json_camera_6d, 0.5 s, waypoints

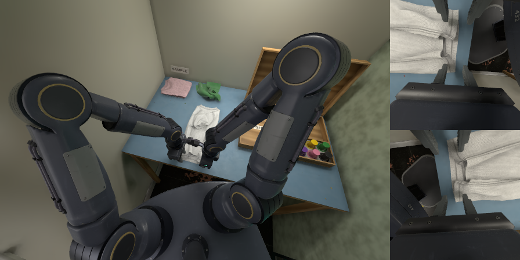R 44 148 692, -12 51 85, 27 -81 52, 37. L -63 126 705, 12 57 81, -26 81 -53, 37. Base. Head -15 57. Camera 706, 0 -54 -84
{"right": {"position": [0.044, 0.148, 0.692], "rotation": [-0.957, -0.289, 0.041, 0.266, -0.809, 0.525], "gripper": 0.037}, "left": {"position": [-0.063, 0.126, 0.705], "rotation": [0.958, 0.147, -0.246, -0.260, 0.808, -0.529], "gripper": 0.037}, "base": [0.000, 0.000, 0.000], "head": [-0.261, 0.995]}

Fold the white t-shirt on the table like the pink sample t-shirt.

{"right": {"position": [0.050, 0.159, 0.714], "rotation": [-0.957, -0.288, 0.041, 0.266, -0.809, 0.524], "gripper": 0.037}, "left": {"position": [-0.065, 0.135, 0.731], "rotation": [0.958, 0.149, -0.244, -0.260, 0.811, -0.524], "gripper": 0.037}, "base": [0.000, 0.000, 0.000], "head": [-0.259, 0.995]}
